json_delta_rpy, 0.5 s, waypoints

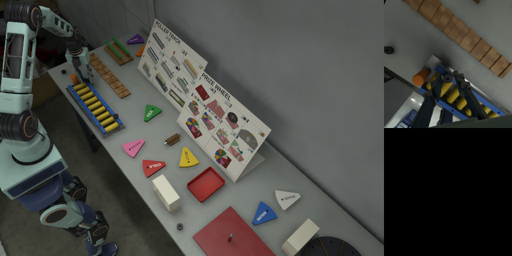R 397 381 76, 1 0 -100, 79 -61 0, 34. Base. Camera 100 -856 1223, 37 46 -80, 79 -62 1

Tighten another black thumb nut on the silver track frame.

{"arm": {"position": {"x": -1.0, "y": 0.1, "z": 0.3}, "rotation": {"roll": -0.4, "pitch": 0.3, "yaw": 67.5}}, "base": {"forward": 0.0, "left": -0.1, "turn_left": 0.0}}
